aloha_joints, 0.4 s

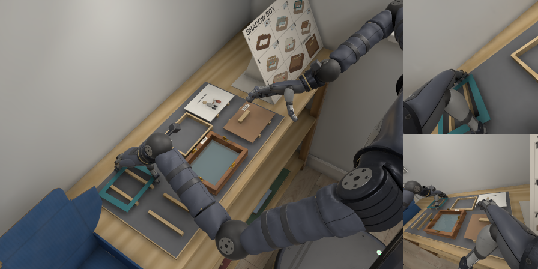R joints 79 64 -105 134 12 -27 134, 433 -63 918, -1 82 -57, 100 1 0, 96, tips 15 -36 106, 21 130 107, 4 130 108, -13 131 105, -31 125 83. L joints 43 27 -26 77 22 -75 19, 682 303 821, -1 8 -100, -100 -8 0, 96, tips 16 19 119, 21 -113 121, 4 -111 123, -13 -111 119, -28 -104 103. Torso joints 637. Camera 93 712 1789, 41 -51 -76, -81 -59 -4
[0.758, 0.475, -0.453, 1.342, 0.389, -1.308, 0.333, 1.00, 0.016, 0.019, 0.119, 0.021, -0.113, 0.121, 0.004, -0.111, 0.123, -0.013, -0.111, 0.119, -0.028, -0.104, 0.103, 1.383, 1.116, -1.840, 2.342, 0.201, -0.475, 2.333, 1.00, 0.015, -0.036, 0.106, 0.021, 0.130, 0.107, 0.004, 0.130, 0.108, -0.013, 0.131, 0.105, -0.031, 0.125, 0.083, 0.637]

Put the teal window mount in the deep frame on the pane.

[0.789, 0.498, -0.355, 1.414, 0.530, -1.400, 0.332, 1.00, 0.014, 0.012, 0.121, 0.021, -0.108, 0.123, 0.004, -0.109, 0.124, -0.013, -0.110, 0.120, -0.028, -0.104, 0.103, 1.383, 1.116, -1.841, 2.342, 0.202, -0.475, 2.333, 1.00, 0.015, -0.036, 0.106, 0.021, 0.129, 0.108, 0.004, 0.130, 0.108, -0.013, 0.131, 0.105, -0.031, 0.125, 0.083, 0.637]
